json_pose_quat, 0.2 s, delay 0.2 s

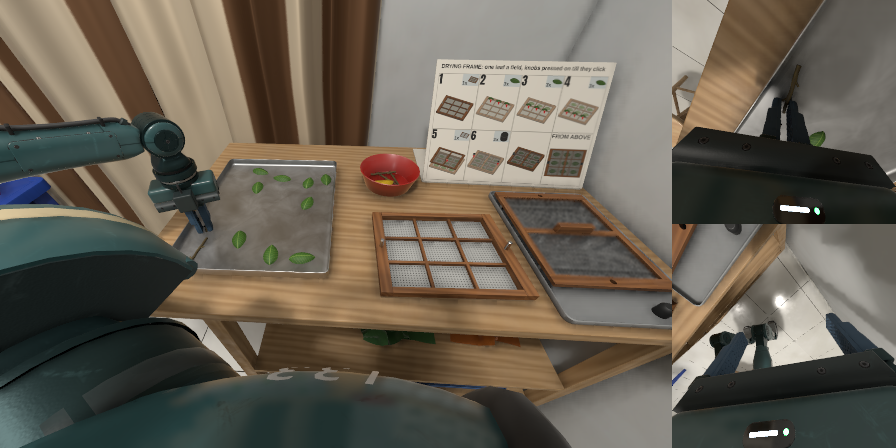R 418 -360 129, 0 0 -100, 0 -100 0, 110. L 284 503 16, 0 0 -100, 80 -60 0, 9. Base. Head 32 44. Camera 99 43 409, 61 38 -70, 53 -85 0
{"right": {"position": [0.418, -0.360, 0.129], "rotation": [0.000, -1.000, 0.001, 0.000], "gripper": 0.110}, "left": {"position": [0.284, 0.503, 0.016], "rotation": [0.001, 0.894, 0.448, -0.003], "gripper": 0.009}, "base": [0.000, 0.000, 0.000], "head": [0.558, 0.769]}

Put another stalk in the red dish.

{"left": {"position": [0.284, 0.503, 0.022], "rotation": [0.000, 0.894, 0.448, -0.004], "gripper": 0.000}, "head": [0.555, 0.769]}
